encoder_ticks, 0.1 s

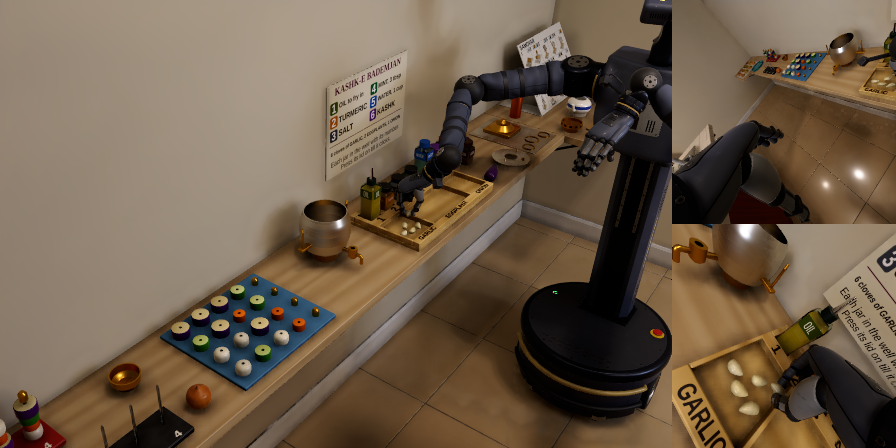R joints 74 56 -93 79 -134 80 -83, 582 -486 55, -8 -4 -100, 41 -91 0, 4, tips 16 33 124, 16 58 125, 7 44 63, -10 43 56, -22 42 51. L joints 86 18 -54 99 60 -101 45, 545 15 367, 0 0 -100, -93 37 0, 96, tips 15 12 123, 21 -106 124, 4 -106 125, -13 -107 122, -28 -104 102. Torso joints 676. Base. Camera 2217 477 1192, -67 -51 -53, -61 79 1
2895,2691,995,2948,527,2961,1101,4,16,33,124,16,58,125,7,44,63,-10,43,56,-22,42,51,3023,2256,1436,3172,2730,893,2560,96,15,12,123,21,-106,124,4,-106,125,-13,-107,122,-28,-104,102,676,0,0,2048

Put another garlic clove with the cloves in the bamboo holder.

2874,2680,990,2930,519,2940,1114,0,18,44,121,18,48,122,6,44,63,-10,43,55,-21,41,51,3023,2256,1436,3171,2730,894,2560,96,15,12,123,21,-106,124,4,-106,125,-13,-107,122,-28,-104,102,676,0,0,2048
